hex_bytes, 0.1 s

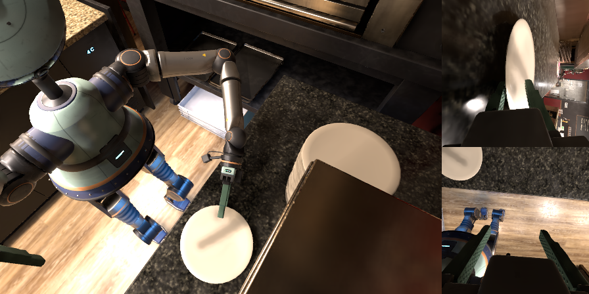R -351 421 6, 0 100 0, -55 0 -83, 80. L -41 744 207, -21 44 -88, -10 -90 -42, 31. Camera 775, -5 86 50, 100 6 0

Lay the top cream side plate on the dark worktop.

8008008008008008000008007EF7D1888802802909
